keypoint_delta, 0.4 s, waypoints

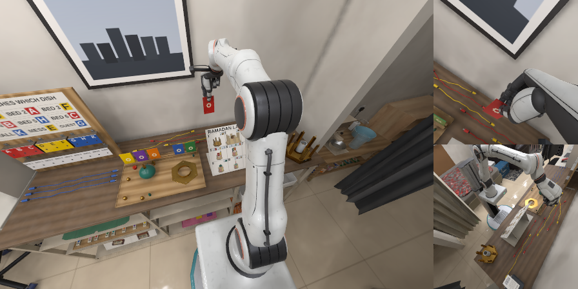R -48 434 753, 0 100 0, -29 0 96, 0, tips 21 56 176, 33 74 178, 9 75 177, -14 61 80, -31 59 72. Base. Head -15 48. Camera 1596, 0 74 67, 100 0 0

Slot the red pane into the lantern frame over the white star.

R637467447500500500499500500t502522492i498488496m499490495r500500500l501499501 E500500
